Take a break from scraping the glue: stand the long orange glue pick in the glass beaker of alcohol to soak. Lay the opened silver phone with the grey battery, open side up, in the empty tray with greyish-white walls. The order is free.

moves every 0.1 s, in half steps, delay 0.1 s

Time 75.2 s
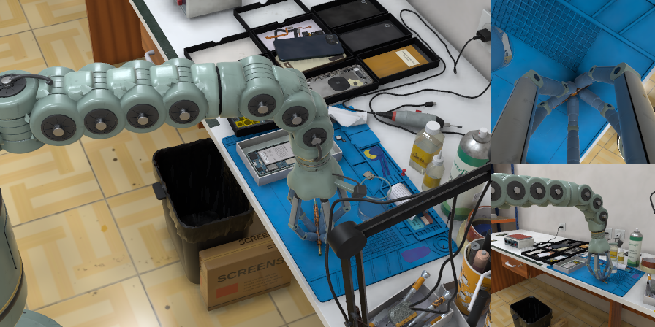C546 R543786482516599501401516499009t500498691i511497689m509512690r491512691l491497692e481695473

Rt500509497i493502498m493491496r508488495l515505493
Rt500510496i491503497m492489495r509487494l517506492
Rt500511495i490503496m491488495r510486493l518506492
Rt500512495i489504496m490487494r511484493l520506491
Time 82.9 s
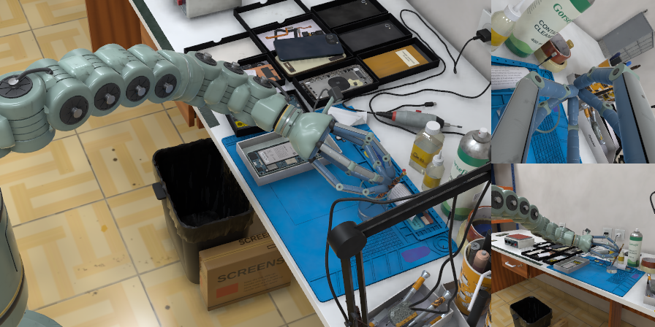C546 R572761493586525456454500411007t500501689i511496689m507510690r491512692l491497692e465713507

R502498499504500509500t500486502i504499502m502502501r500499499l498499499
R502496499505500511500t500481502i505498502m503504501r499502500l493498499
R500496500505500511500t500485502l493498500
R493492503504500509500
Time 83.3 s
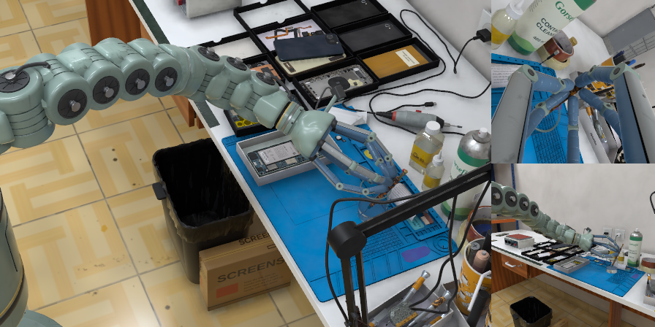C546 R572761493585531457454500411019t500485691i515495691m509513691r491513691l487496691e466708507

R484490508504500509500t500499500
R473480513505500511500
R465470519507500514500t500501500
R456464523508502518500
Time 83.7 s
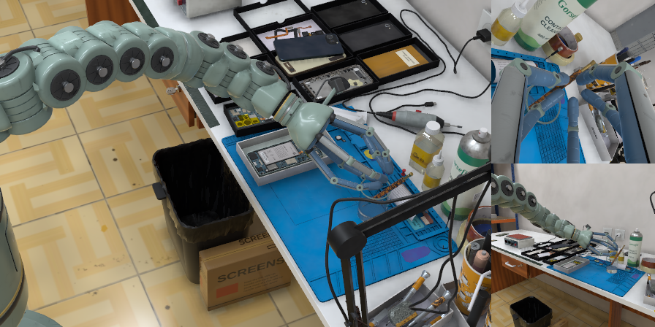C546 R568758496582539459455500411022t500482691i516495691m510514691r490514692l483495692e462697511

R449460524508502521500
R448456526509502520500
R450460526509502520500
R457466522508502518500
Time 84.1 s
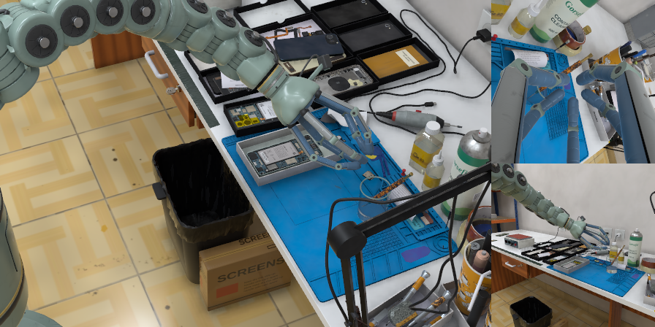C546 R557750501577551461455501411022t500483691i516495691m510514691r490514692l483495692e455679517

R465472519508502516500
R474478515506502513500
R481482511502502510500
R486488507501500506500
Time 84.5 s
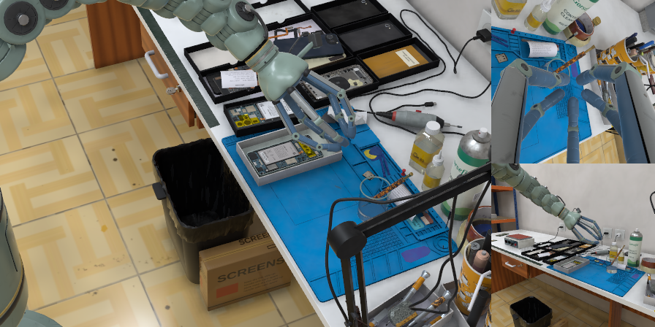C546 R550745505571560464454501411022t500483691i516495691m510514691r490514692l483495692e452669518

hold
R499500498
hold
hold
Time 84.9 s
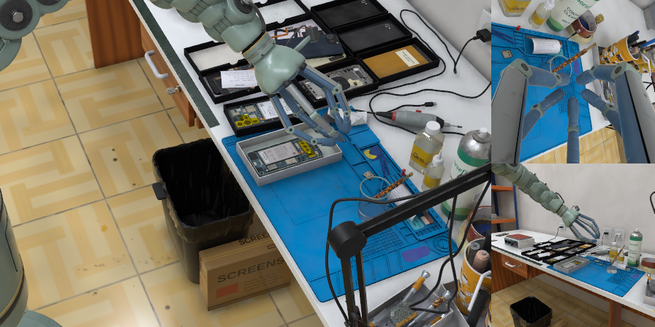C546 R548744506570562464455500411022t500483691i516495691m510514691r490514692l483495692e452667518

R499500498
hold
hold
hold
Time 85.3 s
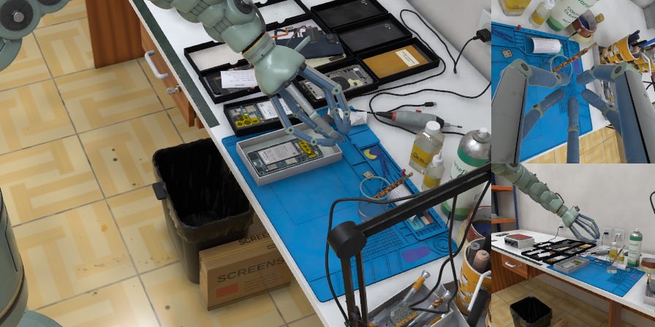C546 R548744505570562464454500411022t500483691i516495691m510514691r490514692l483495692e452667518

hold
hold
hold
hold
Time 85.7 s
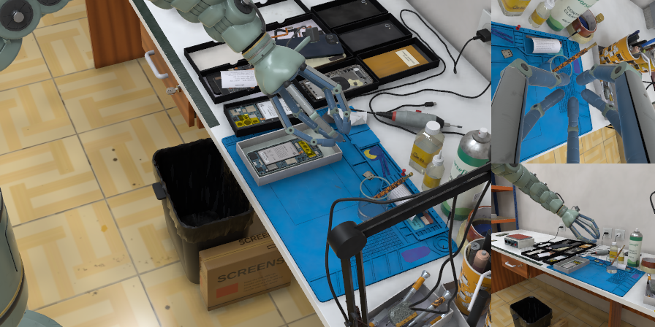C546 R548744505570562464454500411022t500483691i516495691m510514691r490514692l483495692e452667518

done
